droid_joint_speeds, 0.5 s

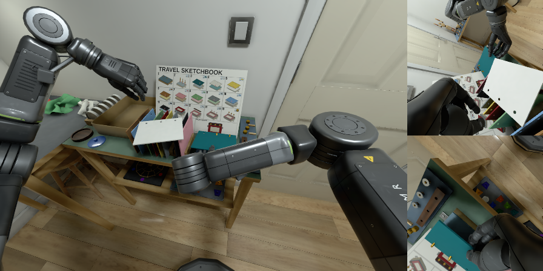R joints 103 8 -98 114 48 -103 -71, 502 2 880, 98 -12 -13, -14 -7 -99, 0, tips 16 41 124, 25 54 125, 4 53 124, -13 51 121, -28 52 109. L joints 94 44 -41 76 101 -97 -71, 582 257 1040, 42 -6 -91, 14 99 0, 1, tips 15 -35 125, 16 -58 126, 7 -44 74, -10 -41 66, -22 -39 60. Torso joints 173. Base. Head 4 33. Camera 173 8 1258, 73 6 -68, 7 -100 -1

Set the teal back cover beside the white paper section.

[0.07, 0.01, 0.09, 0.01, 0.09, -0.04, -0.05, 1.00, 0.000, 0.000, 0.000, 0.000, 0.000, 0.000, 0.000, 0.000, 0.000, 0.000, 0.000, 0.000, 0.000, 0.000, 0.000, 0.00, 0.00, 0.00, 0.00, 0.00, 0.00, 0.00, 0.99, 0.000, 0.000, 0.000, 0.000, 0.000, 0.000, 0.000, 0.000, 0.000, 0.000, 0.000, 0.000, 0.000, 0.000, 0.000, 0.000, 0.000, 0.000, 0.000, 0.00, 0.00]
